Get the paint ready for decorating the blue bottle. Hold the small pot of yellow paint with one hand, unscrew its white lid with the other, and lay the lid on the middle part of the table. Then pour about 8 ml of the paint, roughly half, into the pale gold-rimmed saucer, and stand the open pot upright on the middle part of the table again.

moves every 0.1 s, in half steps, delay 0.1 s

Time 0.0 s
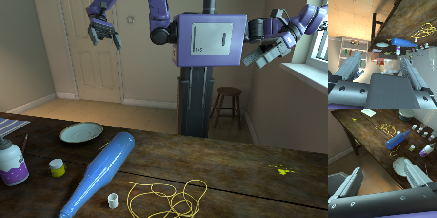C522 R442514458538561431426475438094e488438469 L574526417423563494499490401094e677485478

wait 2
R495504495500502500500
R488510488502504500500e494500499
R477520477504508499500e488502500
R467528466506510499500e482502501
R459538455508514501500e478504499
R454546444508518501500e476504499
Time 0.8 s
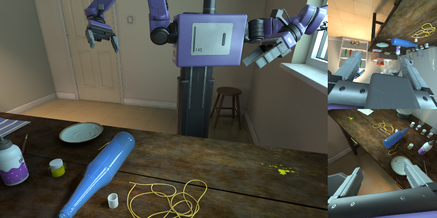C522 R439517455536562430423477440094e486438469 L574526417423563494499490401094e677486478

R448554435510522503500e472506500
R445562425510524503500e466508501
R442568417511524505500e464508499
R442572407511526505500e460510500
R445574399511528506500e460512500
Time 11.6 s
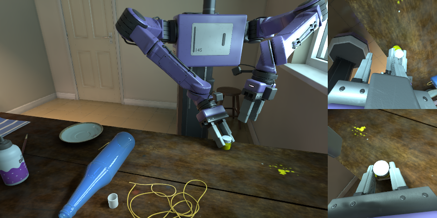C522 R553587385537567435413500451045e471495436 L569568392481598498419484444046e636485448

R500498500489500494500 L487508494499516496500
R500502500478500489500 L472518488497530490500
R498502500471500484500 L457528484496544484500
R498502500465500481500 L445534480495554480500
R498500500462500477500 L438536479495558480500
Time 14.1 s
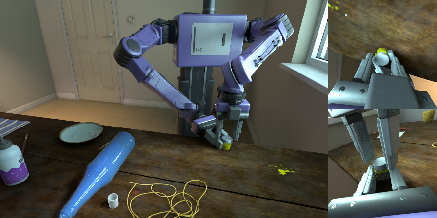C522 R553587386549518414413500451033e465519440 L552582386500600500400500509046e606499445

L500504500500502500500
hold
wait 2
L500504502500500500460
L500504502500500500460
L500504502500500500460
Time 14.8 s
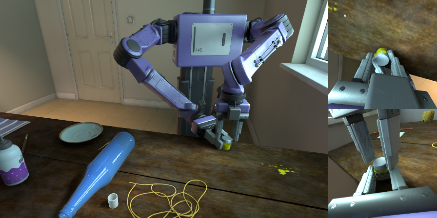C522 R553587386549518414413500451033e465519440 L552582386499600500400499509031e606499445

L500504500500500500490
L500504500500500500490
L500504500500500500490
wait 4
R500502500502502502500 L500504500500486500500
R500502500502504502500 L500502500500470500500
R500502500502508500500 L500502500502446500500
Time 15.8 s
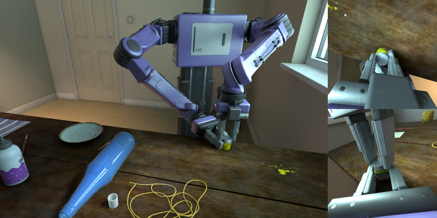C522 R553587386548518414413500451033e465519440 L552582386500600500400500504030e606499445

R500500500500512500500 L500502500502426500500
R500500500500516500500 L500500500500400500500e496494501
R500498500500518502500 L500500500500380500500
R500498500500520500500 L500498500500368500500
R500496500500520500500 L500498500500366500500
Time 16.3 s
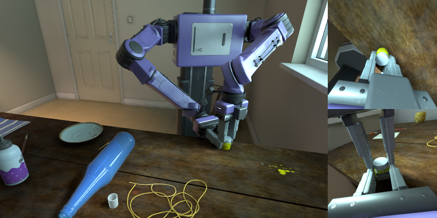C522 R553587386539518410408500461033e469521439 L552582386500600500423500436030e605498445

R500496498500520500500 L500496500500366500500
R498496498500520500500 L500496500500364500500
R498496498500520500500 L500498500500364500500e496492503
R498498498500520500500 L500498500500364500500
R500498498500520500500 L502500500500366500500
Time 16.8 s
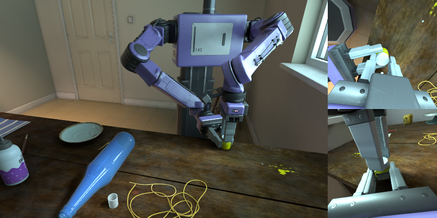C522 R552586385525518405403500475033e473524438 L552581386500600500513500401030e605497445

R500500500500520500500 L502500502500364500500
R500500500500520500500 L502500502500364500500
R498500500500520500500 L500500502500364500500
R498500498500520500500 L500500502500366500500
R498500498500520500500 L500500502500366500500e494492501
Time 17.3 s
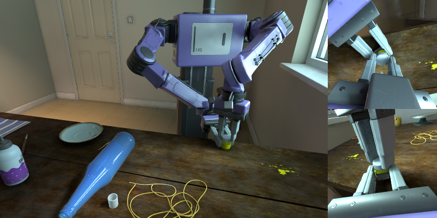C522 R552586386510518402401500489033e479526438 L552581386500600500591500458030e604496445

R500500498500520500500 L500500502500364500500
R500500498502520500500 L500500502500364500500
R500498498502520500500 L500500502500364500500
R500500498500520500500 L500500502500366500500
R500500498500520500500 L500500502500366502500
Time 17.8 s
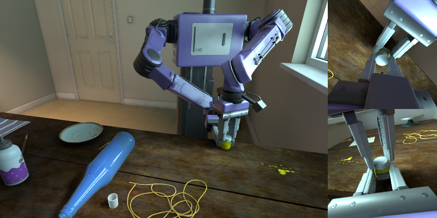C522 R552586386496518402400500504033e486528437 L552581386500600500584500554030e604495445

R500500498500520500500 L500500502500364502500
R500498500500518500500 L500500502500364502500e492490501
R498500500500518500500 L498500502502364500500
R498500500500518500500 L498500502502366500500
R498498500502520500500 L498500500500366500500
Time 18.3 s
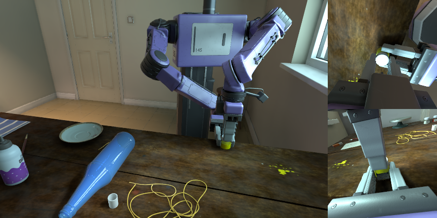C522 R552586386482518403402500519033e492530437 L552581386500600500499500600030e602494446

R500498498502520500500 L500500500500364502500
R502500500500520500500 L502498500500368500500
R502500500500518500500 L502498500500382500500
R500500500500514500500 L500498500500406500500e495488505
L498496500498440500500
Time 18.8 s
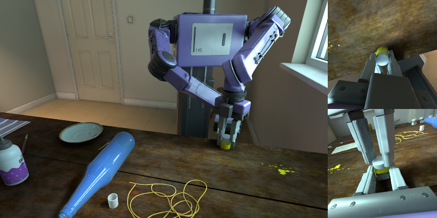C522 R552586385468518407405500532033e499530437 L553580386500600500420500560030e601492446

hold
L500496502500492500500
hold
hold
hold
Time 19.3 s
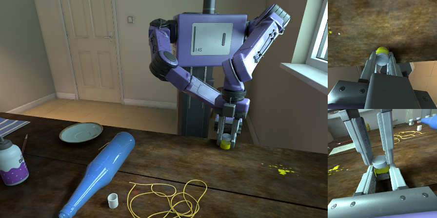C522 R552586385467518407406500533033e500530437 L552580386500600500413500549030e601491446

hold
L500488500
L500478500500502500500
L500464500500508500500
R498500502 L498458500500514500500
R490498503 L496458499498514500500
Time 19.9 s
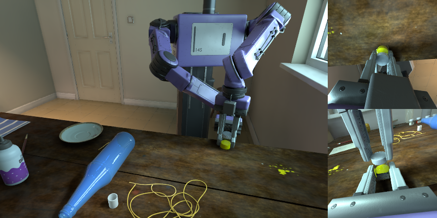C522 R552586385467518407406500533033e500530437 L552577386500600500414500550030e601489447

R479496507 L489464495494512503500
R457492510 L481476493493508505500
R434490518 L470488490491508505500
R408484523502500502500 L466500489491506505500
R391478528 L462508487489506506500
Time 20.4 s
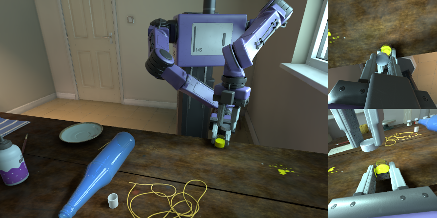C522 R544585388468518407406500533033e491526436 L549570385497600496419500558030e601486447

R381472529504500501500 L462512487489506506500
R379468531504500501500e387454512 L462516487489506506500
R379464529507500503500e382452523 L464518489491506505500
R379464529507498505500 L464518489491506505500
R376468526507498505500 L466520489491506505500
